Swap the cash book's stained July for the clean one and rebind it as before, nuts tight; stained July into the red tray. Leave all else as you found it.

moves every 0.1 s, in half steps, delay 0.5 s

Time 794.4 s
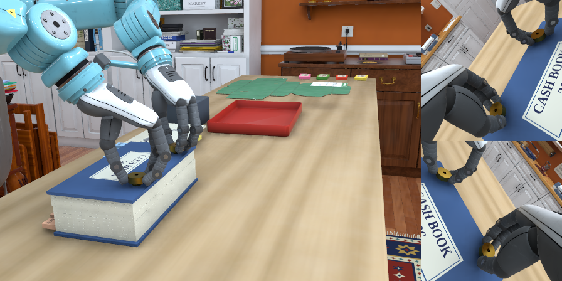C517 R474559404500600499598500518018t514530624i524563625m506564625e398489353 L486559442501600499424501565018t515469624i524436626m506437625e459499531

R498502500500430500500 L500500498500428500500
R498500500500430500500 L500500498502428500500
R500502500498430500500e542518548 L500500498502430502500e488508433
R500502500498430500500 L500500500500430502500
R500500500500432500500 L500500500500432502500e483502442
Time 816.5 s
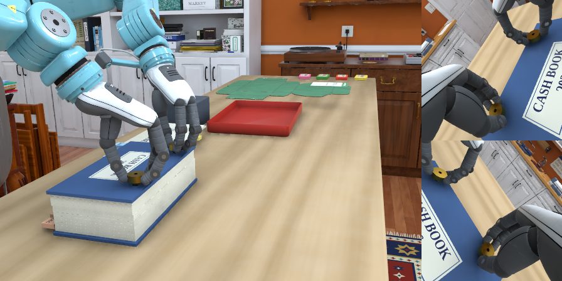C517 R474558404500600500599500513017t515532624i524564626m506563625e398485355 L486558442500600500427500569017t515469624i524439625m506436626e457487529

R498500498500430500500t501512496i499491497m500494498 L498500500502430500500i498508497
R498500500500430500500t501513496 L498500500500430500500e492504434
R498500500500430500500m500493497 L498500500500430500500
R498500500498430500500 L498500500500432502500
R500500500498430500500 L498500500500432502500
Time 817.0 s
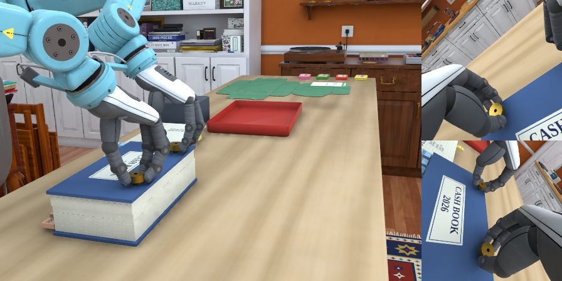C517 R474558404500600500577500564017t515531624i524564626m506562625e396495350 L486558442500600500402500518017t516469624i525439625m506436626e457485516

R500500500498432500500e547504568 L498500500502434500500e483516444
R498500498500444500500 L498500500502446500500
R498500498498460500500t501508498i499493499m500496499 L498500500500460500500
R498500498498478500500t501509497i499493498 L498500500500480500500
Rt501508498i499494499 L498500500500494500500t500490497i498506498m500506498
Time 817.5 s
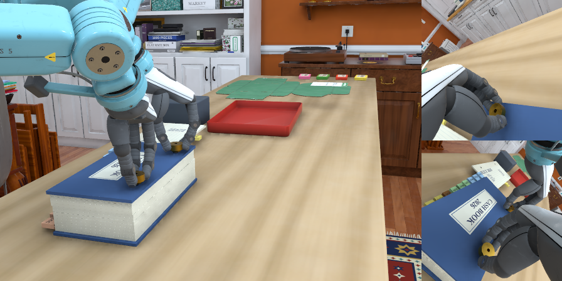C517 R474558404500600501517499599017t514531624i524564625m506562625e404507357 L486558442500600499414499449017t516470624i524439625m506437625e455487500

Rt500503499i499498499m500499499 Lt500496499i499502499m500502499
Rt501500500i500501500m500501500 Lt500501500i500499500m500499500
Rt500499500i500502500 Lt500501500m500499500
Rt500499500i500502500m500502500 Lt500502500i500499500m500498500
Rt500498500i500502500m500502500 Lt500502500i500498500m500498500
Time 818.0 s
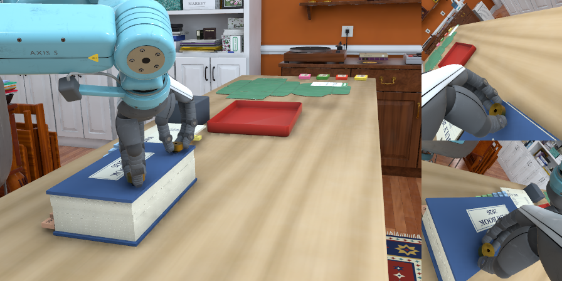C517 R474558405500600501479499598017t514531624i524564626m506563625e413508371 L486558442500600500439500421017t516470624i524439625m506437625e453491490

Rt501494500i500505500m500506500 Lt500506500i500494500m500495500
Rm500507499 Li500492500m500495500
Rm501505500 Lt499504500i499494500
Rt501498500m501501500 Li499498500
R500500500500502500500 L500500500500502500500
R500500500500514500500m500499500 L500500500500514500500i500501500
R500500500500530500500 L500500500500530500500m501500500
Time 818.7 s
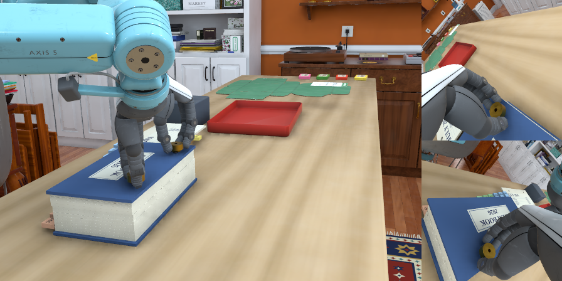C517 R474558404500600500479500598025t514527624i524568626m506567626e413508371 L486558442500600500438500421025t516474624i524434625m506433626e453491490

R500500500500548500500 L500500500500548500500
R500500500500562500500e456488436 L500500500500562500500
R498498500500568500500 L498498500500568500500
R498498500502568500500 L498498500500568500500e509478557
R498500500502568500500 L500500500498568500500
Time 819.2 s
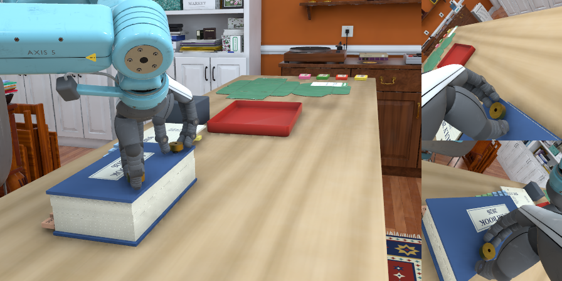C517 R474558404500600500483500599033t515523624i524571626m507571625e412508370 L486558442500600500435500424033t515477624i523429625m506429626e453491491

R500500500502570500500e467460469 L500500502498570500500
R500500502500570500500 L500500502500568500500
R498498502500570500500 L500500502500568500500e503496562
R498500502502570500500 L500500500500568500500
R500500502502570500500 L500500500500568500500
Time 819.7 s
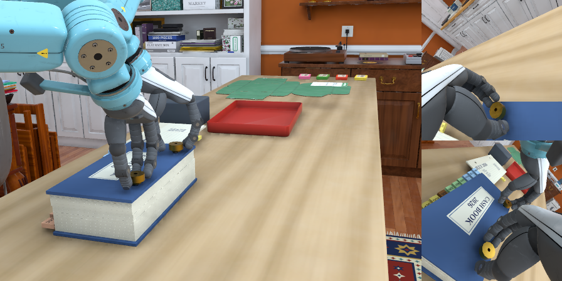C517 R474558404500600500537500593033t515523624i524571626m506571625e402505355 L486558442500600500405500469033t515478624i524429625m507429626e456486503

R500500502500570502500 L500502502500568500500
R500498502500570502500 L502500502498570500500e498506543
R502500500500570500500 L502500502500570502500
R502498500500570498500e525488533 L500500500500568500500
R502498502500570498500 L502498500500568500500
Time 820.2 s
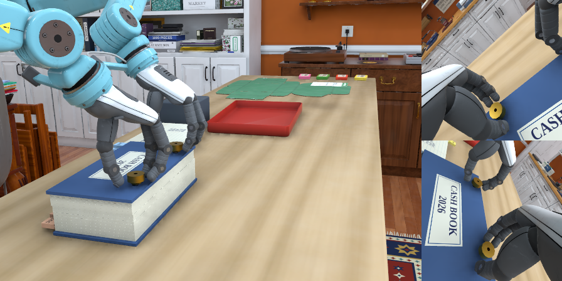C517 R473558404500600500585500552033t515523624i524571626m506571625e396491351 L486558442500600500405500533033t515478624i524429625m507429626e457485520

R500500502500570500500 L502498502500570500500
R500502500502570500500e534494548 L502500502500570500500
R500500500500570500500 L500502500500570500500
R500500500500570500500 L500502500500572500500
R500500502500570500500 L500500500498572498500
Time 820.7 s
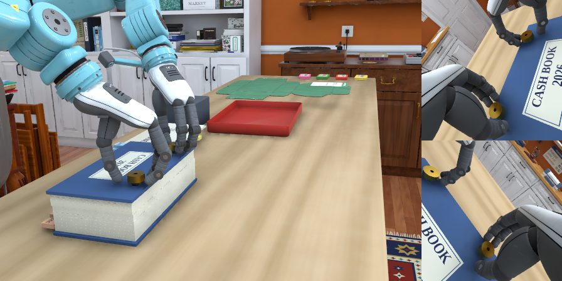C517 R473558404500600500600500497033t515523624i524571626m506571625e400484358 L486558443500600501439499579033t515478624i524429625m507429626e457487530

R502500502500570500500e531510556 L500500500498570498500e505530455
R502500502500568500500 L500500500500570500500
R500500500500568500500 L500500498502570500500
R500502498500566502500t500502501i499496500m500497500 L500504498502568498500t500497500i500503500m500504500
R500500500500554502500t500507501i499494500m500492500e517514544 L502502500500556498500t500492500i500508500m500506500
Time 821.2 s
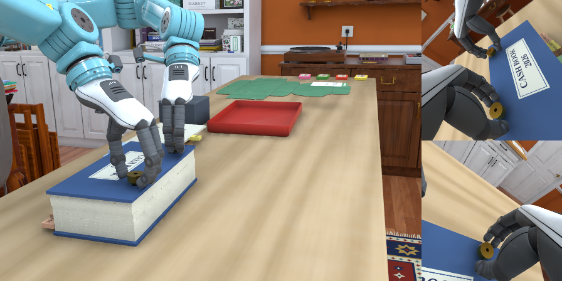C517 R473558405500600500573500432033t515523624i524571626m506571625e409484370 L486558443499600501504500600033t515478624i524429625m507429626e459500530

R500500502498538500500t500510500i500494500m500495500 L500500502500540500500t500490500i500505500m500506500
R500500502498520498500t500506500i500494500m500495500 L500498500502520500500t500496500i500505500m500506500
Rt500502499i500498499m500499499 L500500500502506498500t500501500m500503500
R500500498t501506498i499496499m500497499 Lt500495498i500503499m499503498
Rt502513496i499494498m500495498 Lt501488496i499504498m499505497
